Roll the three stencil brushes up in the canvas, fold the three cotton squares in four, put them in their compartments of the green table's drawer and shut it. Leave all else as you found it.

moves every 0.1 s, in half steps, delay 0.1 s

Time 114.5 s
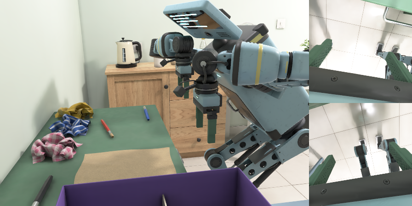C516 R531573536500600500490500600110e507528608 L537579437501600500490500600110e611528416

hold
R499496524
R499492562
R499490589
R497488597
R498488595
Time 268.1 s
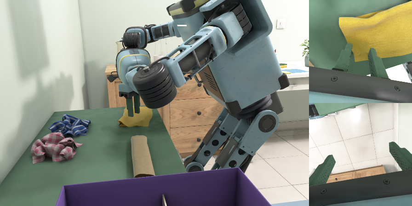C516 R475568580500600500401500489110e494511654 L479581497501600501545499589033e500537423

L496504502500464502500
L496504502498464502500
L496502502498464500500
L496502502500466500500
L498502500500478500500
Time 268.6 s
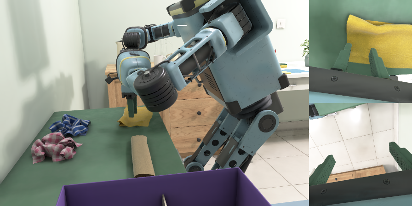C516 R475568580500600500401500489110e494511654 L478582497500600500516500599036e501539424

hold
hold
hold
L500528500e504504496
L502550498
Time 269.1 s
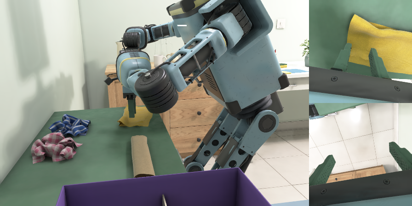C516 R475568580500600500401500489110e494511654 L478582497500600500506500600036e501540425

L502542496
L500520498
L500510500
L500508500
L500506500500500500497
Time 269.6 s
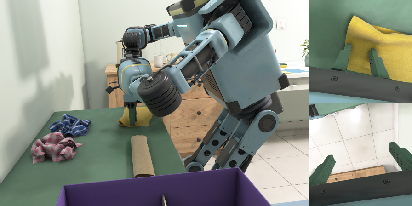C516 R475568580500600500401500489110e494511654 L478590497500600500506500600036e503543424

L500504500500500500509
hold
hold
hold
hold
L500504502500500500494
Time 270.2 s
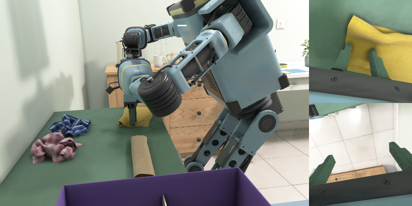C516 R475568580500600500401500489110e494511654 L478591497500600500506500600035e503543424

L500504502500500500490
L502504504
L502504504500500500490
L502504504500500500490
L500504504500500500495
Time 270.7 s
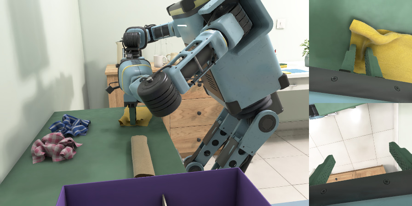C516 R475568580500600500401500489110e494511654 L478591498500600500506500600016e503543425

L499504506
L501504506502500500496
L501504506
hold
L502504504500500498495
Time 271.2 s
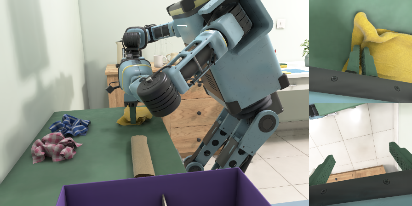C516 R475568580500600500401500489110e494511654 L478591499499600500506500600006e503543426

L502504504
hold
L500504502
hold
hold
hold
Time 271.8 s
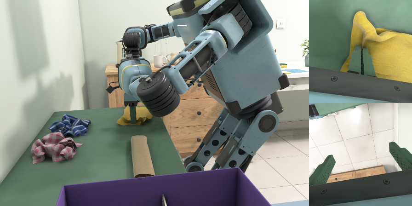C516 R475568580500600500401500489110e494511654 L478591500500600500506500600002e502543426

L501484506
L503462514
R500500500 L501444526e464462516
L502440538e449440523
L503442549e448442535
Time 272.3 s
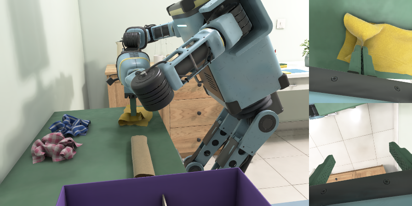C516 R475568580500600500401500489110e494511654 L479582504500600500506500600002e498540429

L503450551e455452542
L503470532e473470527
L501490512
hold
hold
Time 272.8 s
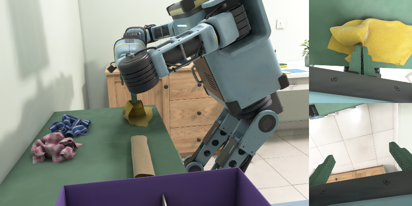C516 R475568580500600500401500489110e494511654 L479573512500600500506500600002e489529436

L500500500
L500504496
L504522478
L508540463
L511552457
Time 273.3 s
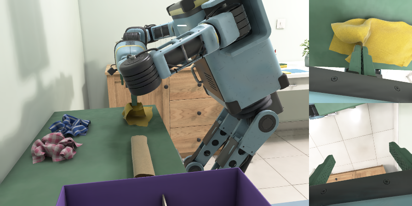C516 R475568580500600500401500489110e494511654 L480578508500600500506500600002e492531432

L512558461
L511552471
L510540481
L505522490
L501510494500500500520
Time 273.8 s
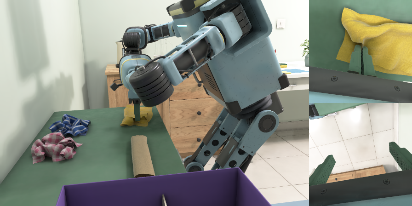C516 R475568580500600500401500489110e494511654 L483589501501600500506500600002e498536425

L499502490
L498500482500500500539
L498498478
L498494480
L495484487
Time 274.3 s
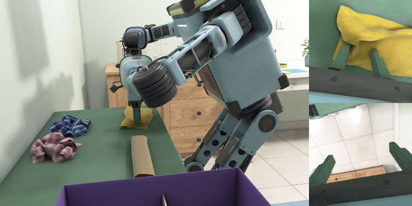C516 R475568580500600500401500489110e494511654 L482589496500600500506500600042e500535421

L490472495
L488464499e486476499
L488462501
L494478499
hold
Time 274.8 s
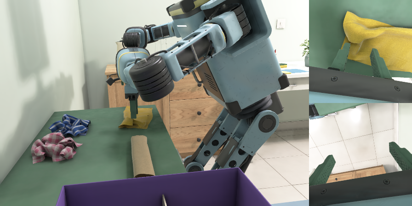C516 R475568580500600500401500489110e494511654 L480581496500600500506500600042e498531420

hold
L512518481504514500508
L522534464508526501500
L517538470506518499500
L505532490
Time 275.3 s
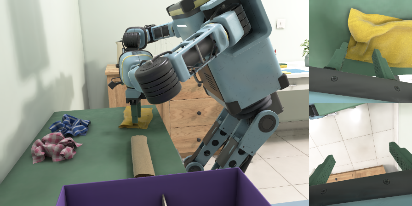C516 R475568580500600500401500489110e494511654 L483586491500600504517496598050e502531415

L500522500
L500514502
L500510500
L502508500
hold
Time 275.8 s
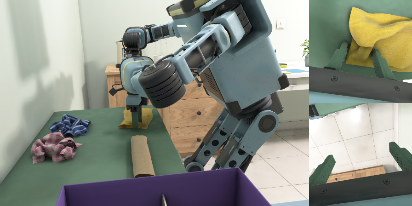C516 R475568580500600500401500489110e494511654 L483591491501600504518496598050e505534414

L500504500
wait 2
L502504502502500500494
L502504504502500500489
L503504508
L503504512504500498493
L503504510
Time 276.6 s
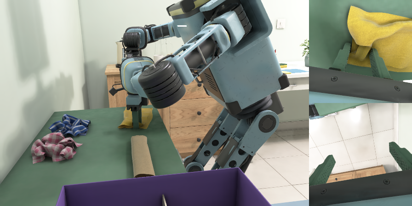C516 R475568580500600500401500489110e494511654 L483591491501600504518496598039e504534415

L503504510504500500493
L503504510
L503504510504500498494
L503504510506500499500
L503504510506500499493
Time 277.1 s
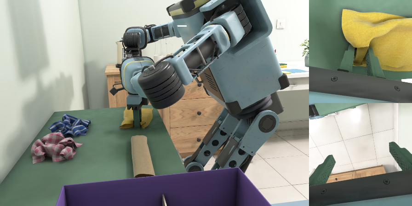C516 R475568580500600500401500489110e494511654 L483591493501600505518495598023e504534415

L503504512506500499500
L503504512506500499494
L503504512506500499500
L503504512506500499495
L503504512
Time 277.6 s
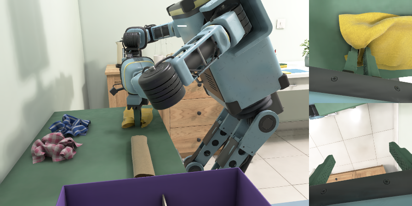C516 R475568580500600500401500489110e494511654 L483591494502600508518491598012e505535415

L503504510502500500500
hold
L501504508
hold
hold
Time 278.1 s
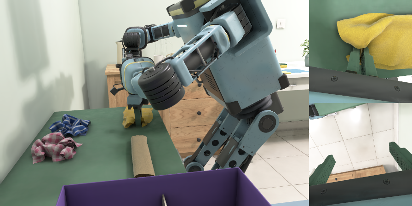C516 R475568580500600500401500489110e494511654 L484591496502600509518490598006e504535416

hold
R498500502 L501500506
R490494515e507486507 L503486514496498502500
R481488528 L502468520488496503495
R478486536 L501458526484496502500
R478486536 L503460530484496500500
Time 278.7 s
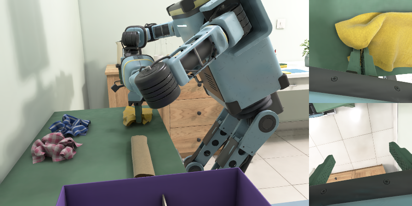C516 R473567583500600500401500489110e496509656 L484587499501600506517494598003e501535420

R478486534 L502462536484496500500e453480561
R478486534 L502466540484496502500e449466565
R476486534 L504472543484498502500e451458569
R478486534 L503478545484498502500e456456572
R478486534 L503484547484496500500e460456576
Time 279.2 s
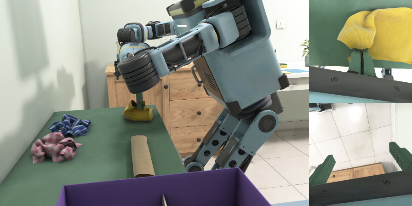C516 R467563592500600500401500489110e501506660 L485578508499599490514510598002e488528437

R479488532 L503488547484496500500e466458579
R488494521 L503496547484496502500e473460582
R495496508 L503500545486496503500e482464577
R500500500 L503502528492498501500e491478549
hold
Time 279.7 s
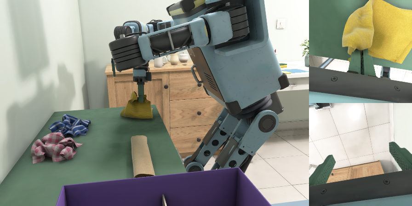C516 R463561599500600500401500489110e505504663 L486576521498597474510526596002e480517458

L500500500500500500500
hold
L500500500
L500502504498500500500
L500508520492498501500e496490538
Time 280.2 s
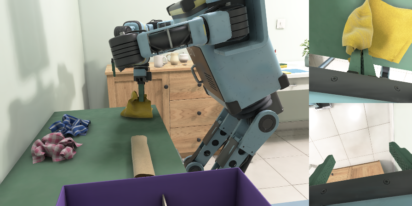C516 R463561599500600500401500489110e505504662 L486576522498596473510527596002e479516460

L502514536486496503500e497492566
L504520543484496502500e502504575
L504526541484496500500e509512571
L502532536484498502500
L503534532484498502500
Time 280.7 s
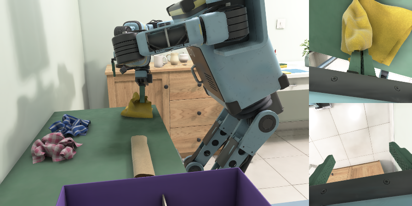C516 R463561599500600500401500489110e504505663 L486580531498592462507538592002e480516475

L503538526484496502500
L502534522486496503500
L501520512
hold
hold
